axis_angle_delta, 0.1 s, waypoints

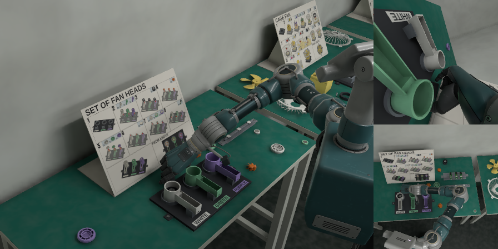R 549 -131 31, 48 -14 -87, 28 96 0, 39, tips 15 10 125, 15 84 126, 7 44 75, -10 40 66, -22 39 60. Base. Camera 150 927 1035, 26 -78 -57, -93 -36 7

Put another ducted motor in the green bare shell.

position: 0.0 0.1 0.0; rotation: 0.00 -0.01 -1.00 0.6; gripper: 3.1; thumb: 0.0 0.6 0.0; index: 0.0 -0.5 0.0; middle: 0.0 0.0 0.0; ring: 0.0 0.0 0.1; little: 0.0 0.0 0.0
base: 0.0 -0.1 0.0
